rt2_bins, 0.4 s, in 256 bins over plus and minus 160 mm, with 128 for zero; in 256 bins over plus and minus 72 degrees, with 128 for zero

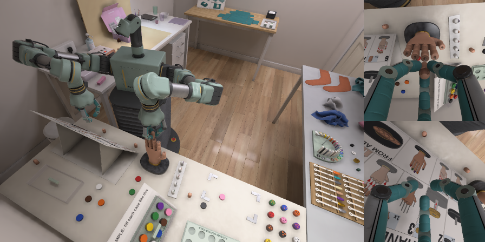R 423 -107 224, -1 0 -100, 17 99 0, 23, tips 0 -20 146, 17 10 146, -17 10 146. L 485 212 257, 1 0 -100, -22 98 0, 12, tips 0 14 146, 12 -7 146, -13 -7 146. Base. Camera 930 377 844, -68 -8 -73, -17 98 6

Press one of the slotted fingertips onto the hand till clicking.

0 128 128 128 128 128 128 213 128 128 128 128 128 128 128 128 128 127 129 119 129 126 129 255 128 126 127 126 129 126 130 129 126 128 128 128
